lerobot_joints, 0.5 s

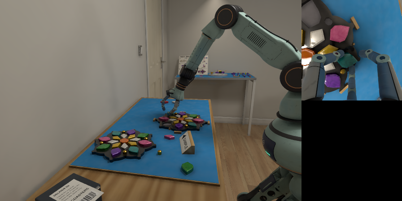R joints 29 37 102 56 22 -16, 526 -234 52, 42 5 -91, 43 -89 15, 45, tips 0 -30 146, 25 14 146, -27 17 147. Torso joints 260. Base. Camera 349 897 433, 24 -93 -26, -97 -24 -3
{"j1.pos": 28.8, "j2.pos": 36.7, "j3.pos": 101.7, "j4.pos": 56.0, "j5.pos": 22.1, "j6.pos": -16.1, "grip.pos": 32, "thumb_x.pos": 0.0, "thumb_y.pos": -30.4, "thumb_z.pos": 146.4, "index_x.pos": 25.2, "index_y.pos": 14.4, "index_z.pos": 145.7, "middle_x.pos": -27.4, "middle_y.pos": 16.8, "middle_z.pos": 146.6, "t1.pos": 260.0, "forward.pos": 0.0, "left.pos": 0.0, "turn_left.pos": 0.0}

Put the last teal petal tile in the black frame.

{"j1.pos": 28.8, "j2.pos": 37.7, "j3.pos": 101.4, "j4.pos": 57.2, "j5.pos": 21.8, "j6.pos": -17.0, "grip.pos": 29, "thumb_x.pos": 0.0, "thumb_y.pos": -27.7, "thumb_z.pos": 146.2, "index_x.pos": 25.8, "index_y.pos": 14.8, "index_z.pos": 145.6, "middle_x.pos": -25.1, "middle_y.pos": 14.0, "middle_z.pos": 145.8, "t1.pos": 260.0, "forward.pos": 0.0, "left.pos": 0.0, "turn_left.pos": 0.0}
